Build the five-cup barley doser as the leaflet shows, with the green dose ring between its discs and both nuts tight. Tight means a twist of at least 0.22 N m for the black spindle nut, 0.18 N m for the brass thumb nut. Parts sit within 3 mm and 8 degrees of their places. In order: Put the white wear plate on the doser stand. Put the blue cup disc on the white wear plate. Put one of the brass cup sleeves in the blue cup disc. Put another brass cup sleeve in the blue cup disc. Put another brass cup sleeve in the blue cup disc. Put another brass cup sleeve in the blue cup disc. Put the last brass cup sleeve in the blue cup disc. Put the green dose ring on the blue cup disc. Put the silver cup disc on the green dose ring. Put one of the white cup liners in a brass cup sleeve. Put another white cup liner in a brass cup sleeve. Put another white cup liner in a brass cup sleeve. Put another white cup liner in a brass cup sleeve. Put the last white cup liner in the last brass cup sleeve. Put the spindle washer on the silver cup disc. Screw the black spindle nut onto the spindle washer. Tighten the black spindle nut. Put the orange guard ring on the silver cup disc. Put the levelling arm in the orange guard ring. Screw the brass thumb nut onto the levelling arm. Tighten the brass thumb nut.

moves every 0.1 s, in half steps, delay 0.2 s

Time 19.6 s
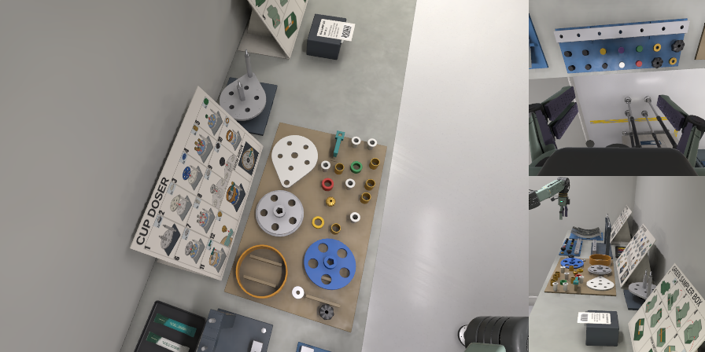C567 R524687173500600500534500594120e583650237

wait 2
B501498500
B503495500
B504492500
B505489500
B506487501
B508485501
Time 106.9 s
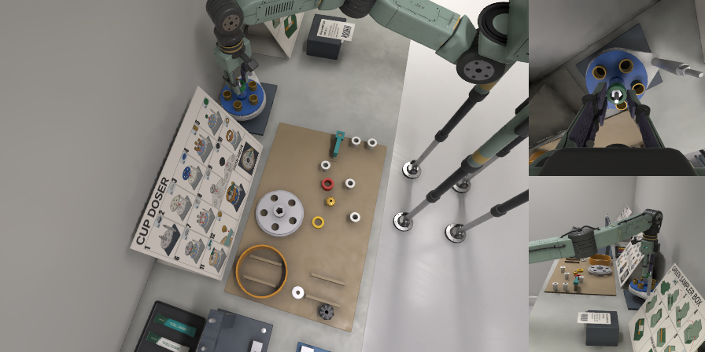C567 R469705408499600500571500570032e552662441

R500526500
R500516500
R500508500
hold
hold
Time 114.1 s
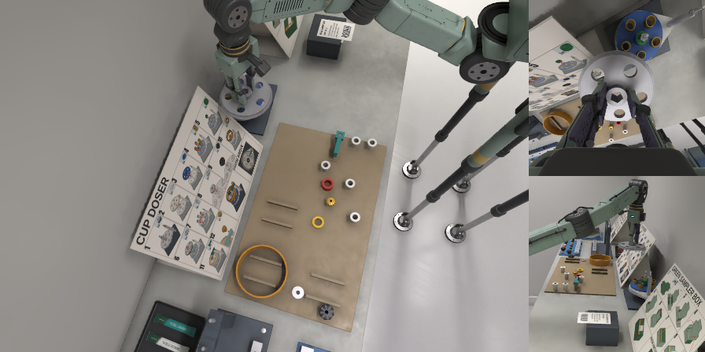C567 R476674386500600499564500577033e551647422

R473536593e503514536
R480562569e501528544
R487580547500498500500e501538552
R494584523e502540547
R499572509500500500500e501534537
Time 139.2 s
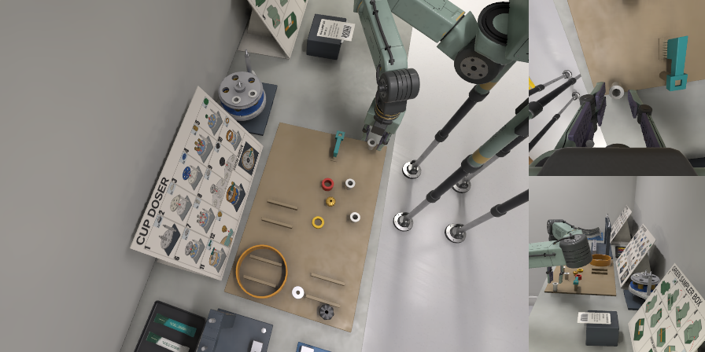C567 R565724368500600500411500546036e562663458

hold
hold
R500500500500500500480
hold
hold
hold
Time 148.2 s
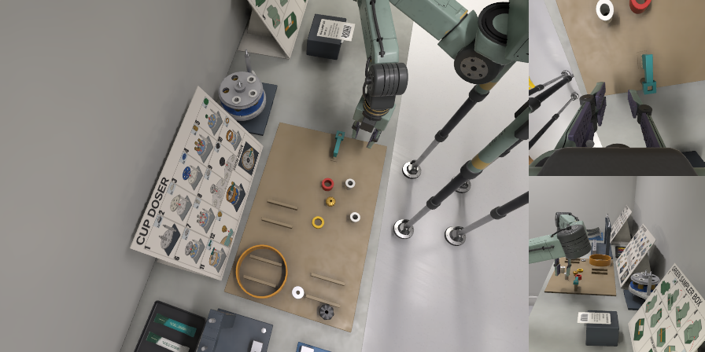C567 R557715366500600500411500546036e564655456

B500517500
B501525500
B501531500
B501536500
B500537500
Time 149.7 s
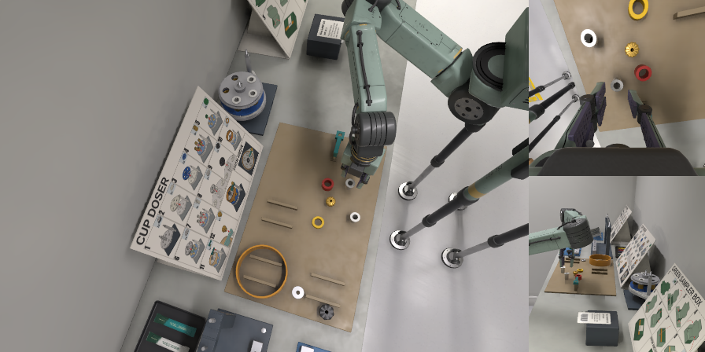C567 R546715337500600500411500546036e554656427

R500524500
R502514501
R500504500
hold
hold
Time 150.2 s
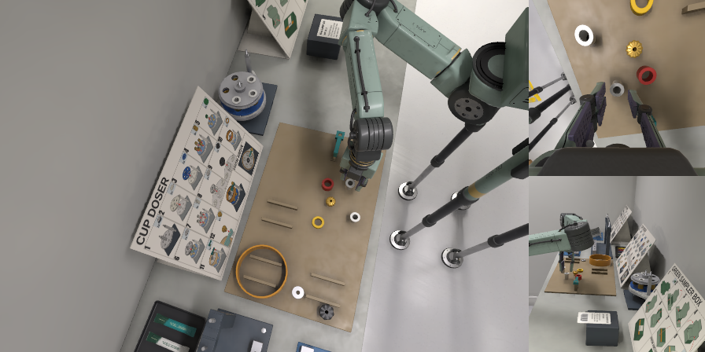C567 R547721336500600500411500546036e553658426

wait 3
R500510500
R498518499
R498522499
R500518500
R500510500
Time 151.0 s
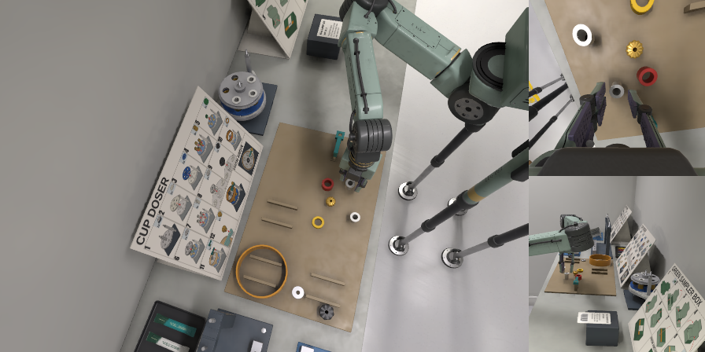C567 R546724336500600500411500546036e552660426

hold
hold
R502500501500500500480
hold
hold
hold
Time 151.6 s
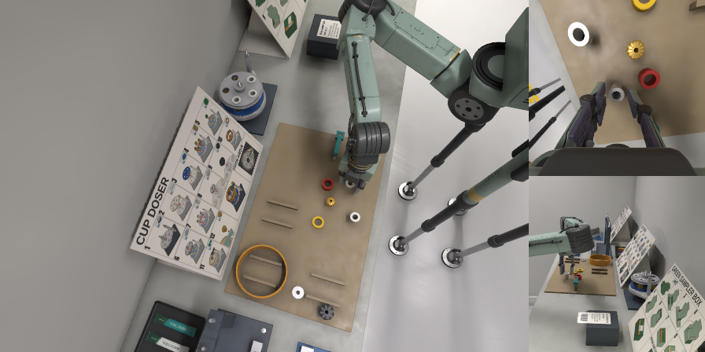C567 R546726336500600500411500546035e552660426

hold
hold
hold
hold
R496482502500500500490
R487464508e513480509
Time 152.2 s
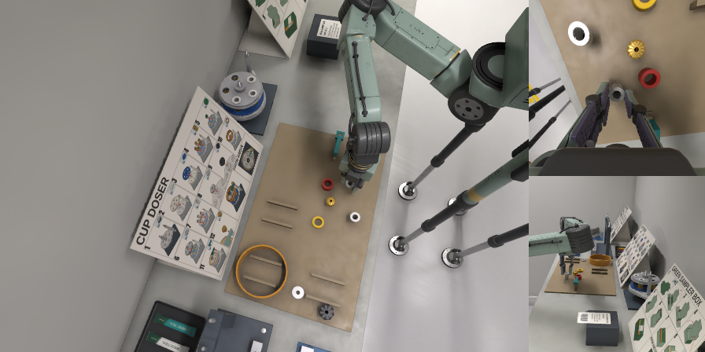C567 R546726336500600500411500546024e552660426

R467448528500508500500
R444442547500520500500
R425438560500530500500
R414438570500538500500e537478530
R412444573500544500500e535476524
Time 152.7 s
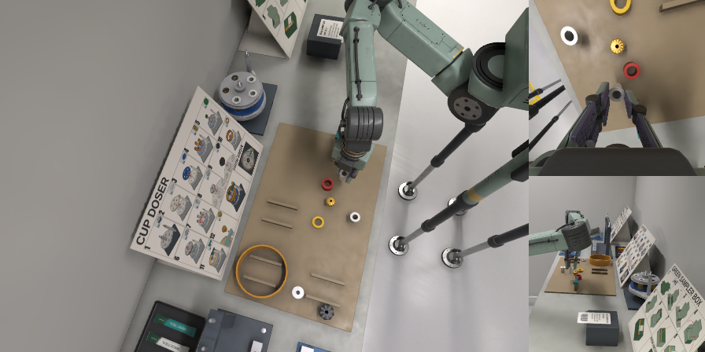C567 R540715342500600500415500552024e557657431

R409446574502548501500e527476514
R404448577502550501500e518478505
R405452576502550501500e511476498
R404456577502550501500e504478493
R403460579502552501500e496482485
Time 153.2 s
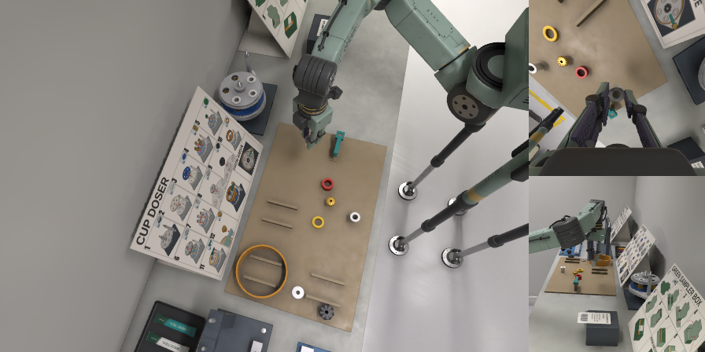C567 R515700362501600499443501582024e565652436

R404466577502552501500e487486479
R402468581503554502500e480488472
R399472581503552502500e471490464
R400480580502550501500e461500457
R397492580501550503500e450510449
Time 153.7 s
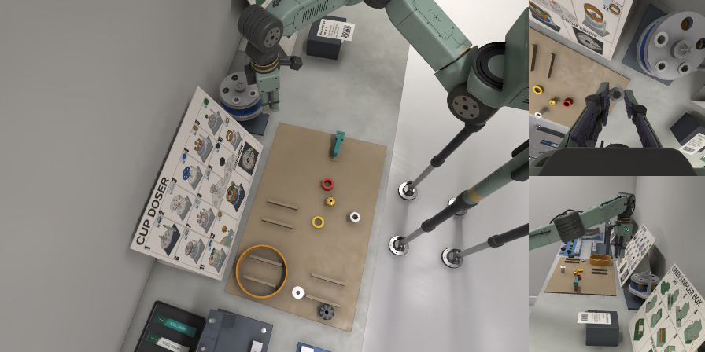C567 R489689383501600499488501599024e562647432

R401508575502546504500e446520441
R415532565503536502500e452528443
R435550550503522502500
R460554531503510502500
R482544512
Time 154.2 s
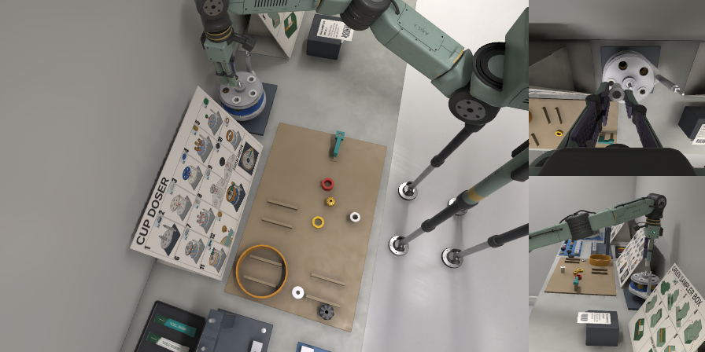C567 R462690405501600498532501595024e547653415

R494526501
R498510499502500501500
hold
hold
hold
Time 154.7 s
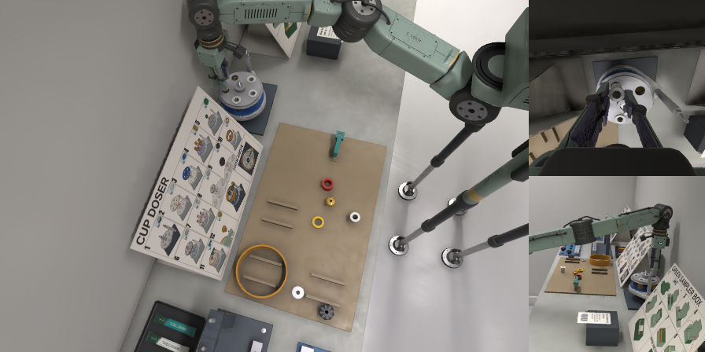C567 R458698408500600500534500594024e546656415

hold
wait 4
R501502498501500503500
R502504497
R501508498
R500510500
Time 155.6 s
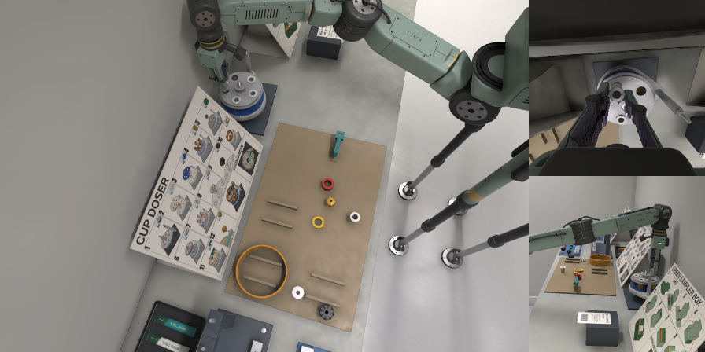C567 R458698407499600500534500594024e547656416

R500512500
R500512500
R500512500
R500510500
R500510500
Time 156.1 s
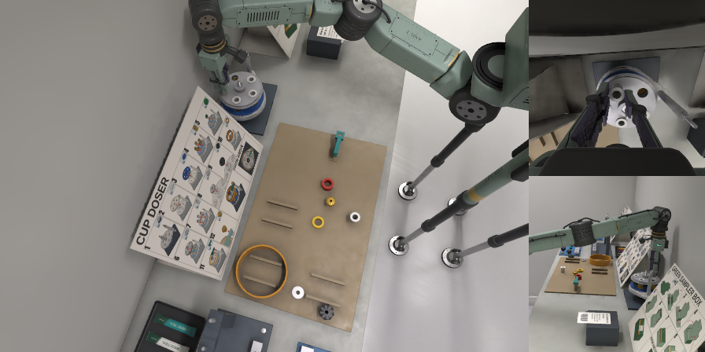C567 R459701407499600500534500594024e547658418

R500510500
R500512500
R500510500
R500510500
R500512500
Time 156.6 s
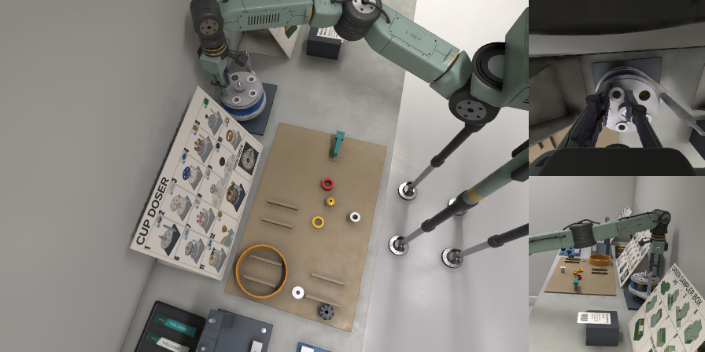C567 R459704407499600500534500594024e547659419

R500512500
R499508502
R500504500
hold
hold
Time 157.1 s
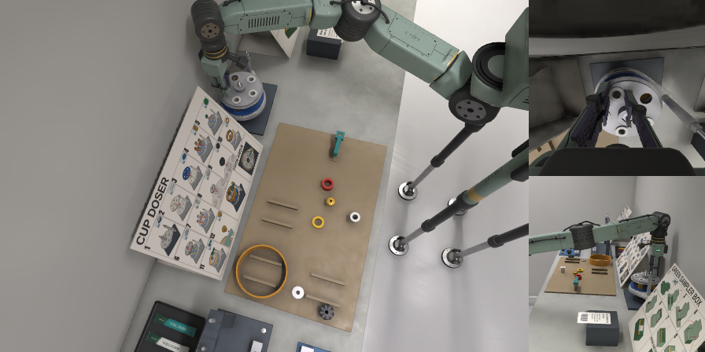C567 R458707407499600500534500594024e547660420

hold
R500500500500500500510
R500500500500500500508
hold
hold
hold
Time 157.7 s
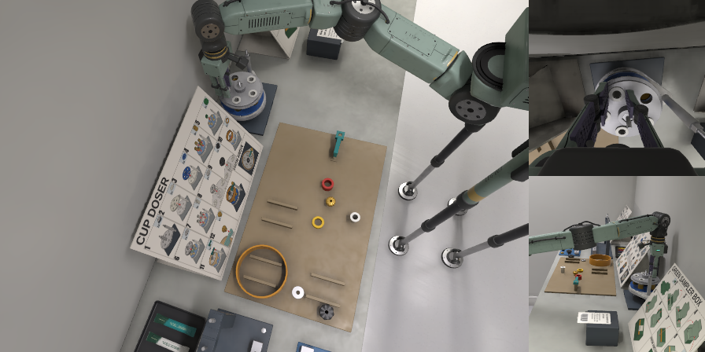C567 R459707407499600500534500594031e548660420

hold
R500480500
R502458497e502474487
R518440481
R536436461
R560450437
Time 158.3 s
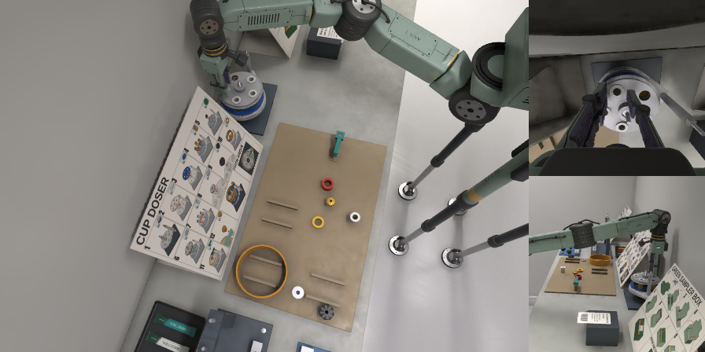C567 R459701407499600500534500594032e548656419

R579470416500500500504e544464539
R586490409e540468534
R586504406499502497500e532478524
R588514402498502496500e520496521
R587518404e507516519
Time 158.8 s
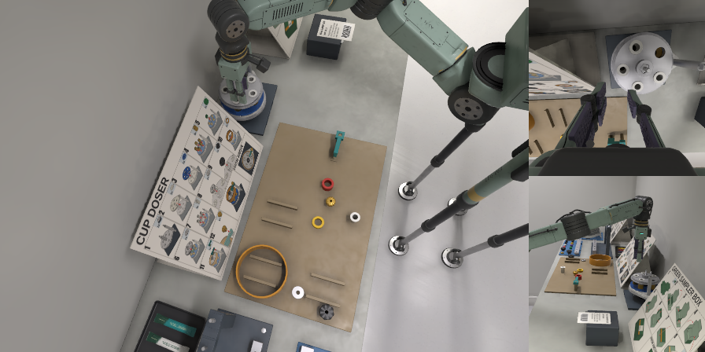C567 R478692387498600501534500594036e559647427

R587524404497502498500e501518513
R588528405e501504503
R586530409e492508494
R586532406499502497500e476526489
R584536405
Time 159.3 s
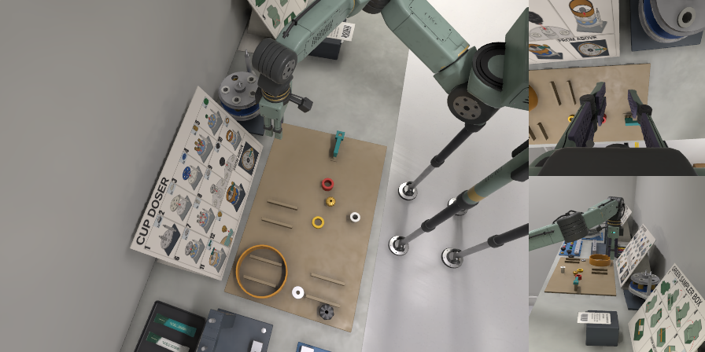C567 R501698362498600501536500593036e559649429

R584538405
R584538407498502499500
R584542407e459526458
R584544407e453532449
R582544408497500498500e456518436
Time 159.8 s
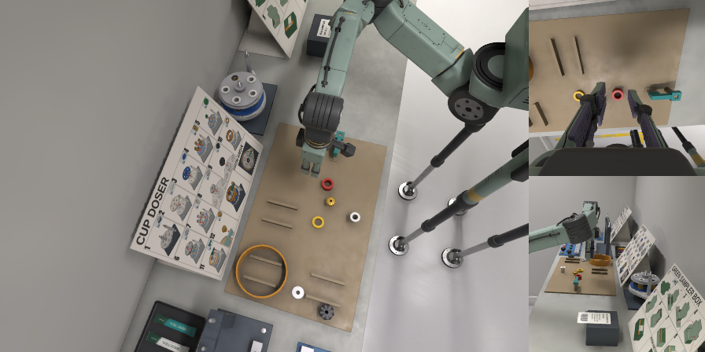C567 R524707337499600501537499593036e551653421

R576542416e464504435
R570542425498502499500e468502433
R551534445
R530524467
R513512485
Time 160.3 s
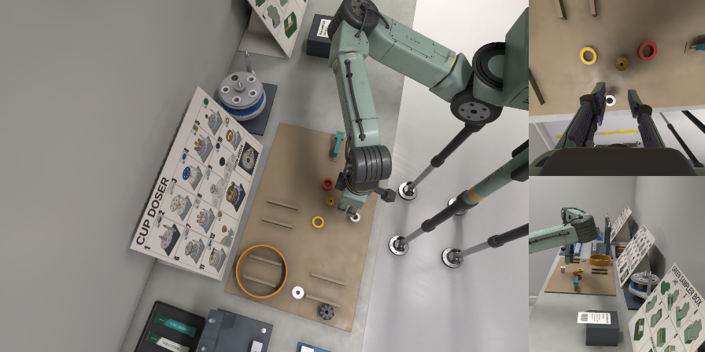C567 R544719315499600501538500592036e541655404

hold
R500500500
hold
hold
hold
hold
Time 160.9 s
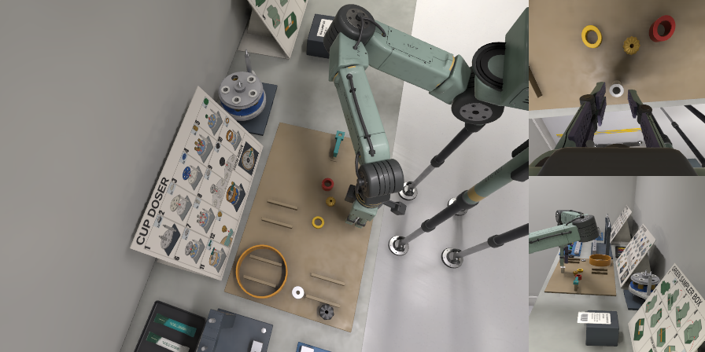C567 R547721312500600500538500592036e540656402

R500510500
R500520500
R500522500
R500518500
R500510500
hold
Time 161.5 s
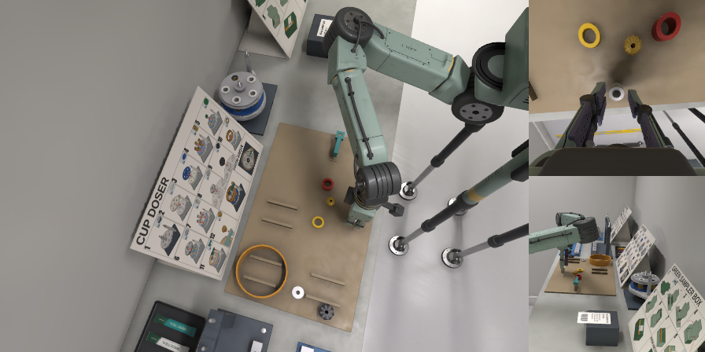C567 R547725312500600500538500592036e540658402

hold
R500500500500500500480
hold
hold
hold
hold
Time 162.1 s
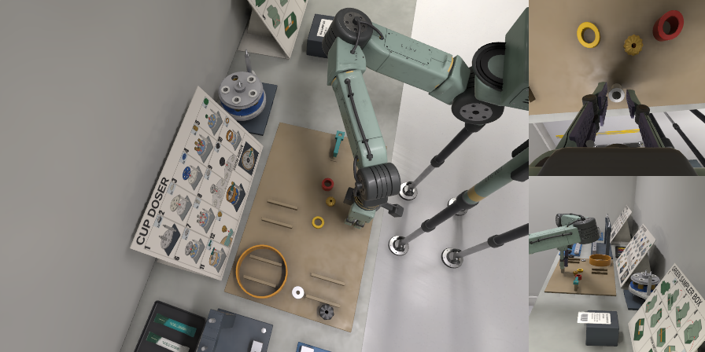C567 R547726312500600500538500592025e540658402

hold
hold
hold
R498484503
R492464512
R475450534500502500500
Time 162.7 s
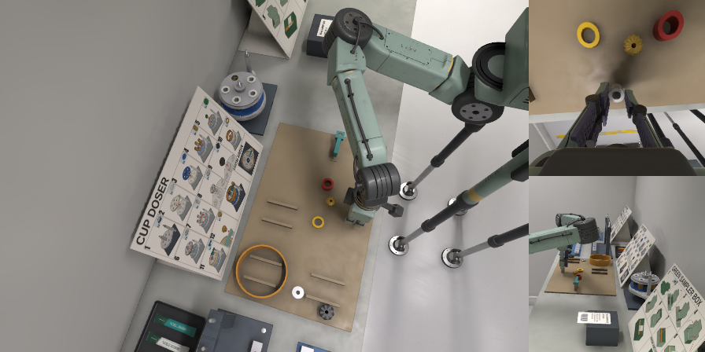C567 R547725312500600500538500592024e540658402

R456442555500506500500e530480556
R443440573501510498500e539480567
R436440584501512498500e542486570
R432444589500512500500e543492565
R430444593502514501500
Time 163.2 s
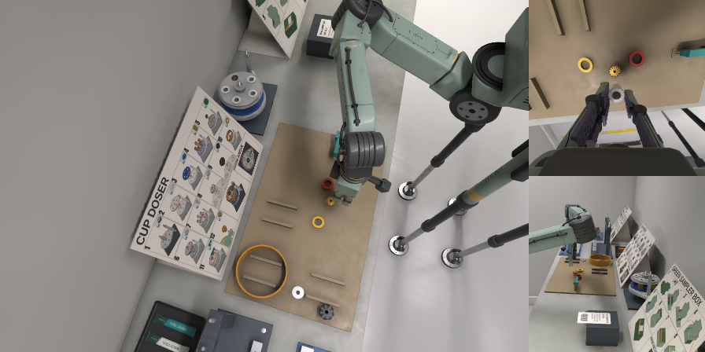C567 R535709327500600499544501590024e548654417

R431450591502516501500
R427450593502516501500
R427454593502516501500e532490531
R427458593503516499500e528488524
R426460595502516501500e523492520
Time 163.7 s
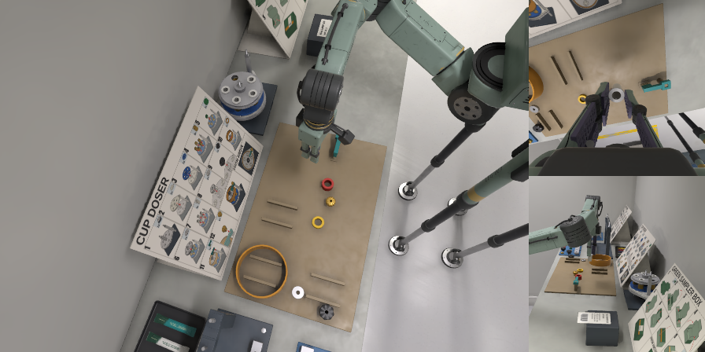C567 R516695353500600499557501583024e559652431

R424462598502518501500e517492514
R427466598502518501500e510492507
R424470598502518501500e503494499
R423474600502518501500e497494493
R423478600502516501500e489498488
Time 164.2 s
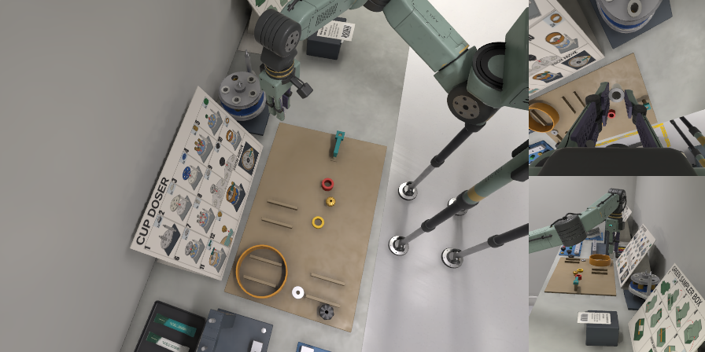C567 R496685379500600499569501572024e562651434

R420486600503516502500e482498480
R421498599503516502500e476502474
R422514597503516502500e471510471
R426530592503514502500e464520468
R438554577503510502500e470528480
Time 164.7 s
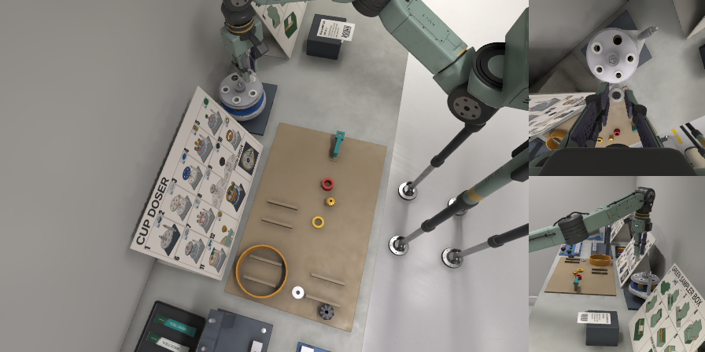C567 R475682406501600499579500561024e557652428

R459572550e485532497
R476564528
R489548509
R496526499
hold
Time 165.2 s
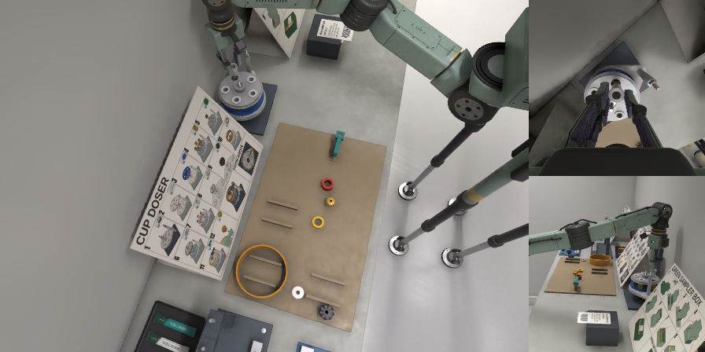C567 R465697419500600500582500558024e552659426

hold
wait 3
R500500500500502500500
hold
hold
hold
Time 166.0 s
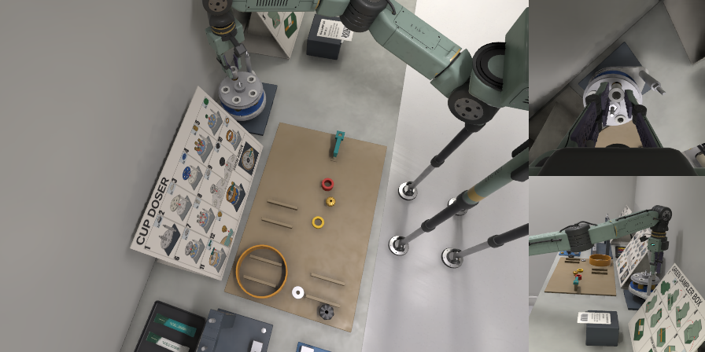C567 R465698419500600500582500557024e552659427

R500502500
R500504500499500502500
R500508500
R500510500
R500510500
R500510500
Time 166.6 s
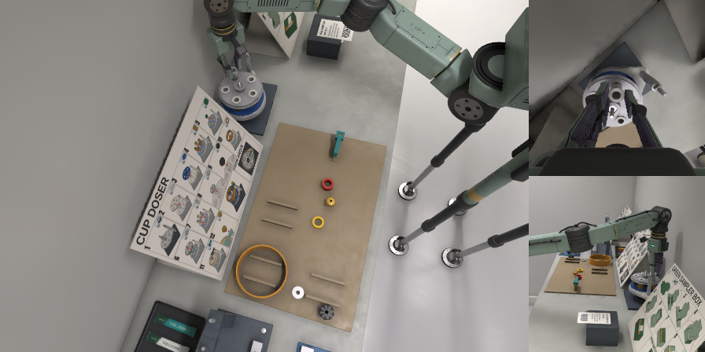C567 R465700419499600500582501557024e553660428

R500510500
R500512500
R500512500
R500512500
R499510502
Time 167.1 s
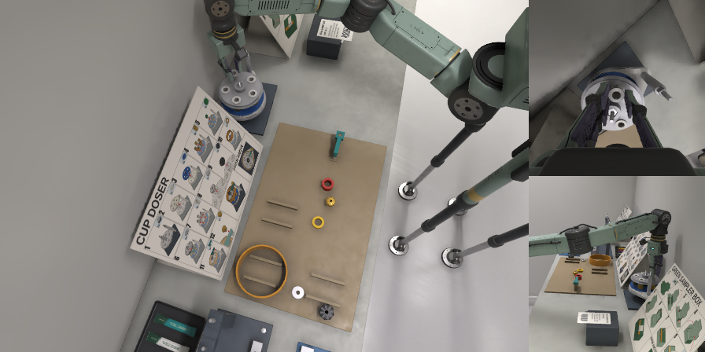C567 R465703418499600500582501557024e553662429

R499510502
R500510500
R500510500
R500510500
R500510500
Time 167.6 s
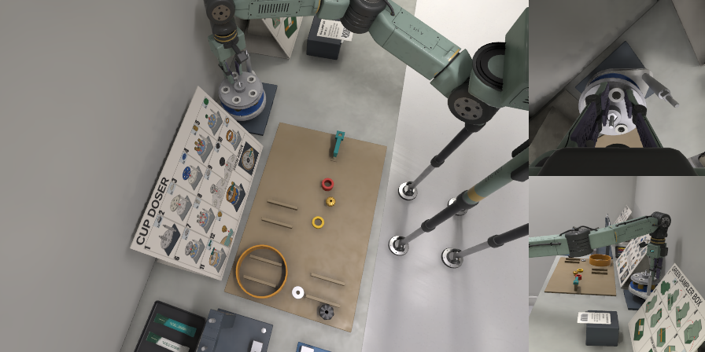C567 R465705419499600500582501557024e553663429

R500508500
hold
hold
hold
R498500499502500501510
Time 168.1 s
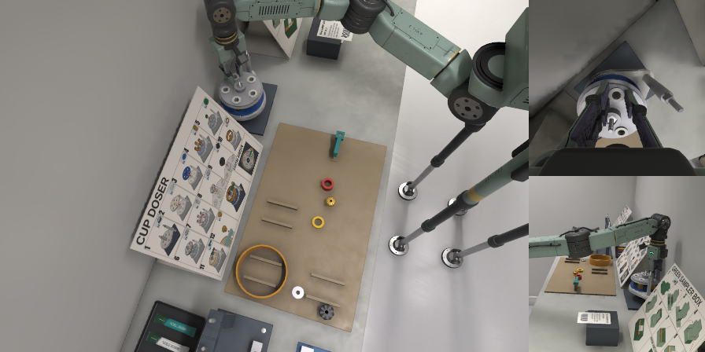C567 R465707419499600500582501557024e553664430

R498500499502500501507
R500502500500500500500
hold
hold
R500502500
hold
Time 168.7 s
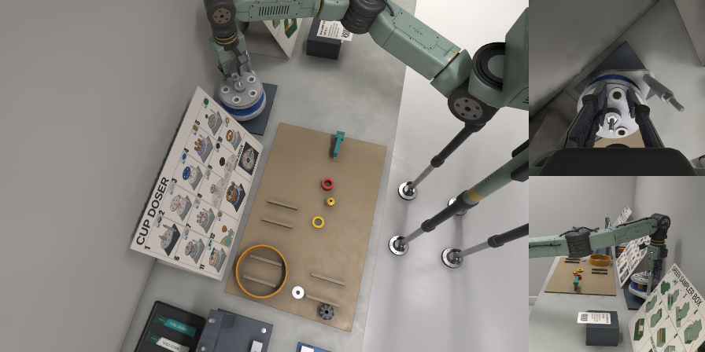C567 R465707419499600500582501557031e553664430

hold
R500482500
R501460496
R506440477e498466484
R513430456500498500500e500460483
R520438424500496500500e503464485
R526456397500496500500e499476487
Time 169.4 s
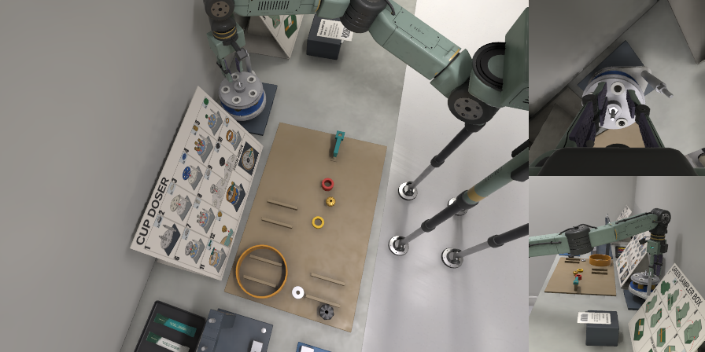C567 R465699417499600500582501557031e553660428

R530474385500494500500e496484488
R531486379500492500510e492486483
R533496380498492499500e489488478
R534500375498492499500
R530506380498494499500
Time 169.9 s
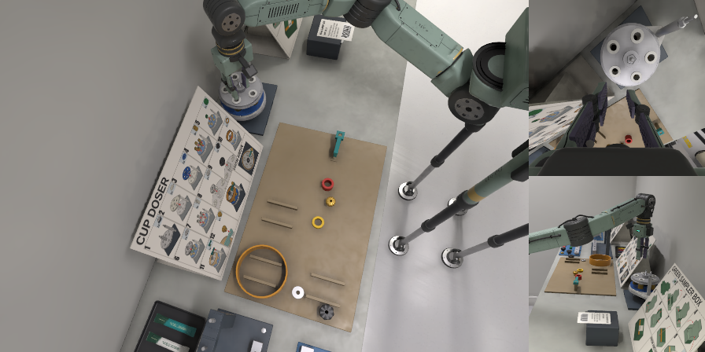C567 R473689387498600501579501562033e552653423

R531510379498492499500
R531516379498492499500e473498455
R533516377498492499500e473496450
R533518377498492499500e472502445
R532522382498492499500e473506443
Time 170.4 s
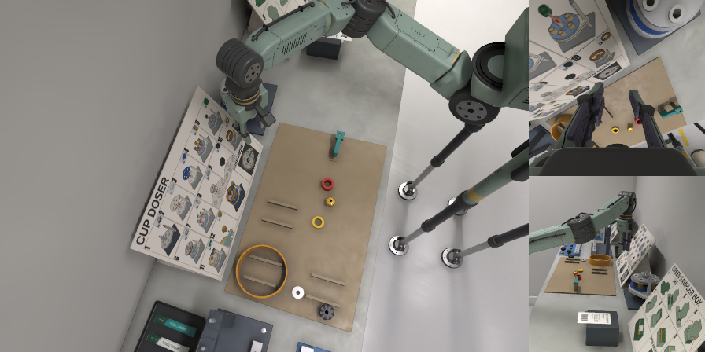C567 R482691354499600500574501567041e546653412

R532526382500492500500e472508435
R531526383500492500500e474508432
R531528383498492499500e476510425
R531530383498492499500e478512422
R531534383498492499500e481514417
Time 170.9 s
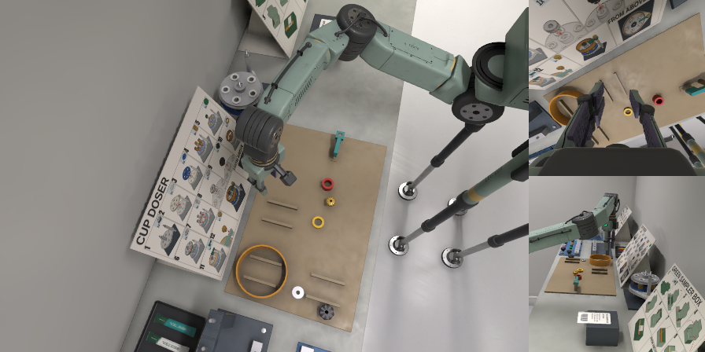C567 R491697321499600501569500572041e539655393

R530538385499494502500
R530542385499494502500
R530546385498492499500
R530550388498494499500e498526410
R529556394499494502500e505524411
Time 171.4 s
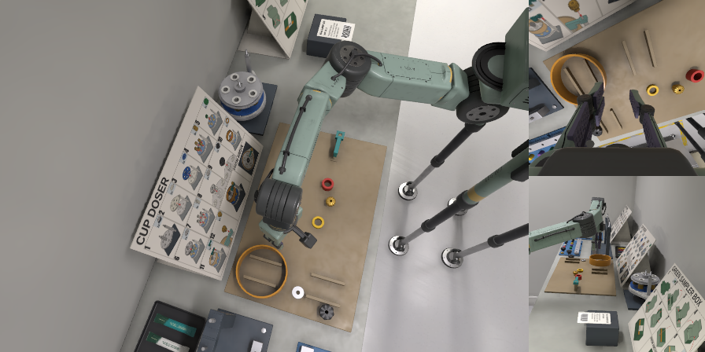C567 R498706293500600501565500576041e535659374

R524562408e507530422
R520566424499498502500e507536437
R511558452e504530462
R504542476
R501522496
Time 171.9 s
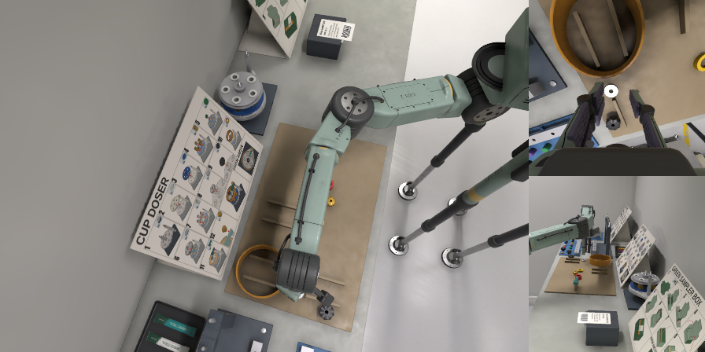C567 R506723265500600501561499579041e536668349

R500506500
hold
hold
hold
hold
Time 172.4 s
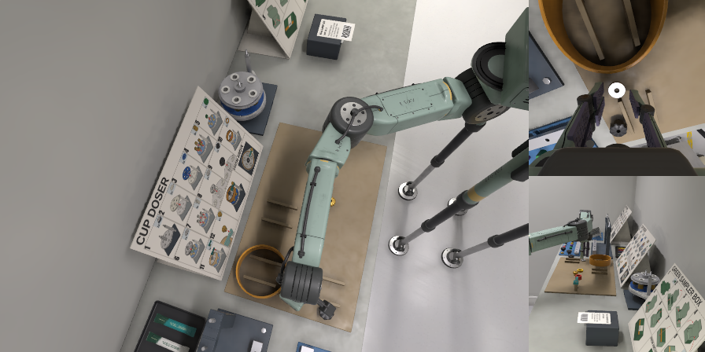C567 R506727264500600500561500579041e536670349

hold
R500510500
R499520502
R499526502
R500522500
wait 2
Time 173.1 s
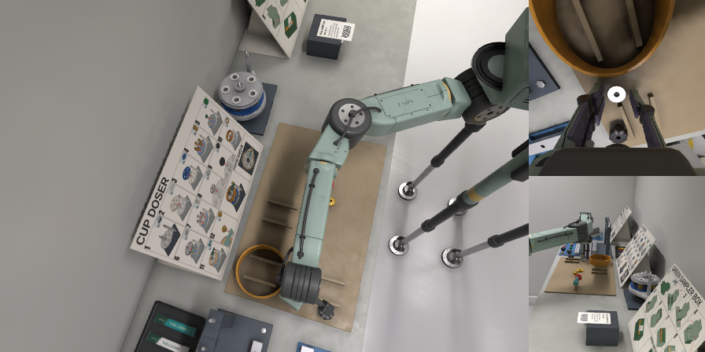C567 R506732264500600500561500579041e536672349

R500500500500498500480
hold
hold
hold
hold
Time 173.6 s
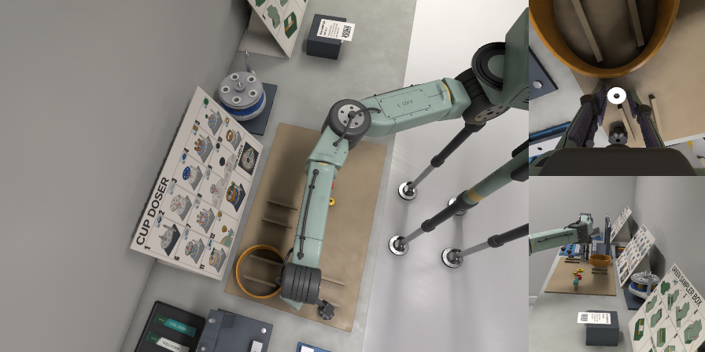C567 R506732264500600500561500580029e536673349

hold
hold
R500500500500500500490
hold
hold
hold
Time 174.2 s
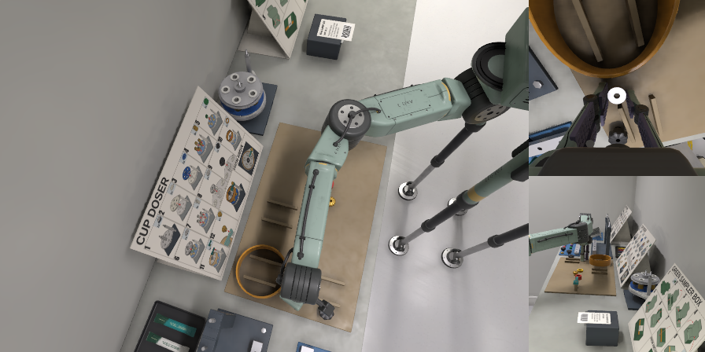C567 R506732264500600500561500580029e536673349

hold
R500480500
R499458502
R495438514e504464512
R492430533
R483428564
R477434591
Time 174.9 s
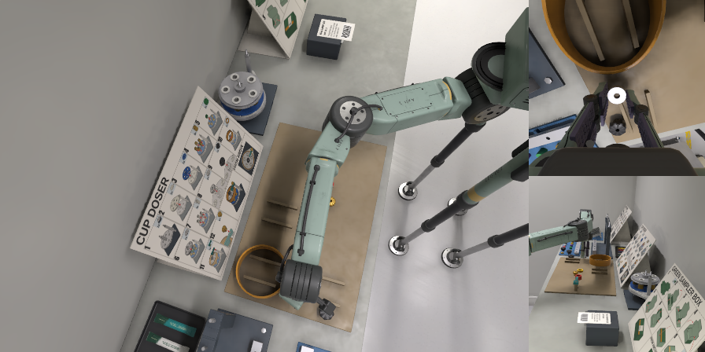C567 R506723266499600500560500580029e536666352

R472444609e495466593
R470454615e500472597
R471460618e504480597
R470466615501498498500e509484593
R469470617e513486588
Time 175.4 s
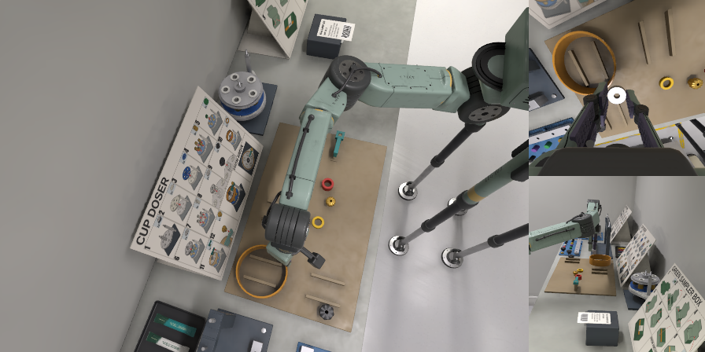C567 R499707292499600500560501580029e535659377

R469472617e517492586
R471476618e520492581
R471478618e523492576
R471478618501498498500e525494570
R471480618e527496567
